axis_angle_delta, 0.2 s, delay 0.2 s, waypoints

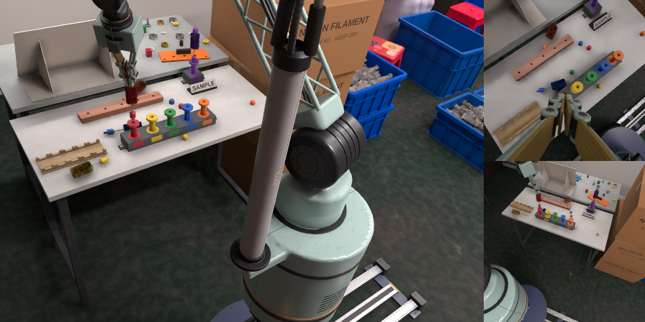R 761 134 1043, 18 -18 -97, -71 -71 0, 1. Base. Camera -435 635 1858, 56 -49 -67, -57 -81 11

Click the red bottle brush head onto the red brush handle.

position: 0.0 0.0 -1.2; rotation: 0.63 0.76 -0.16 0.8; gripper: 0.0
base: 0.0 0.0 0.0
